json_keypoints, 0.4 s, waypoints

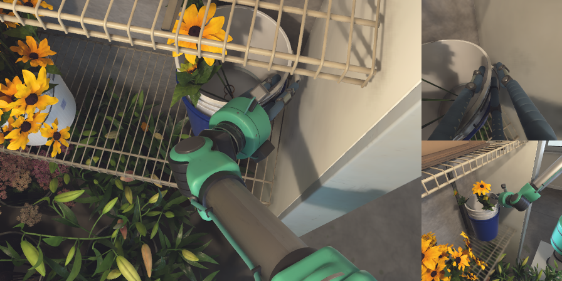R 289 -639 318, -43 -80 -42, -78 11 61, 33. Camera 363 -232 1065, 6 -33 -94, -98 -20 1
{"arm": {"points": [340.5, -542.9, 368.2, 309.4, -641.5, 301.9, 267.8, -635.9, 334.3]}}

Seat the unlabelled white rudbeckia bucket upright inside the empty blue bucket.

{"arm": {"points": [339.2, -542.2, 370.3, 318.8, -642.9, 297.8, 258.5, -634.4, 342.0]}}
